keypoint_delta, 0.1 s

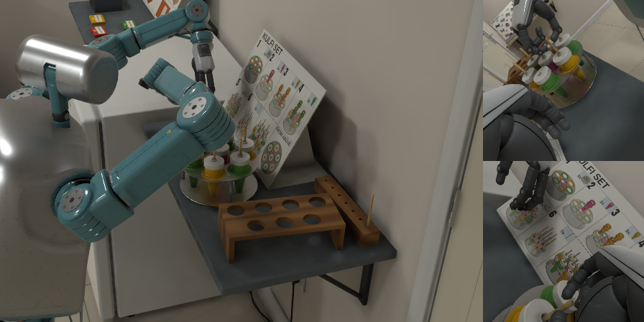R -76 908 1599, 8 100 6, 76 -10 64, 8, tips 18 30 106, 18 64 108, 6 43 72. L -83 922 1831, 0 100 0, -31 0 95, 54, tips 15 -12 124, 22 -81 125, 4 -81 125. Base. Camera 1055, 2 53 85, 100 -3 0

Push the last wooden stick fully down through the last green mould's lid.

R500485500503501503497501497t500499500i500500500m500500501 L500500500498500504501500496t500500500i500500500m500500500 B500500500
